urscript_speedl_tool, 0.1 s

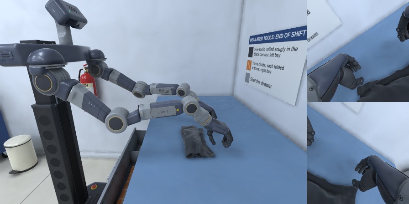R 280 402 646, 14 99 10, 99 -12 -11, 27, tips 15 26 124, 21 67 125, 4 68 126, -12 68 122, -27 70 109. L 294 403 842, 11 99 -13, -99 12 11, 27, tips 15 -26 124, 21 -67 125, 4 -68 125, -13 -68 122, -28 -70 109. Base. Camera 1282, -1 30 95, 100 4 0

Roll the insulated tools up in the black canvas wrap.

speedl(in_tool([-0.010, -0.082, -0.075, 0.10, 0.00, 0.01]), a=5) # right
rq_move(179) # right
set_thumb([0.000, 0.000, 0.000]) # right
set_index([0.000, 0.000, 0.000]) # right
set_middle([0.000, 0.010, 0.000]) # right
set_ring([0.000, 0.000, 0.000]) # right
set_little([0.000, 0.000, 0.000]) # right
speedl(in_tool([-0.009, 0.068, -0.073, -0.10, 0.00, -0.02]), a=5) # left
rq_move(179) # left
set_thumb([0.000, 0.000, 0.000]) # left
set_index([0.000, 0.000, 0.000]) # left
set_middle([0.000, 0.000, 0.000]) # left
set_ring([0.000, 0.000, 0.000]) # left
set_little([0.000, 0.000, 0.000]) # left
set_base([0.000, 0.000, 0.00])
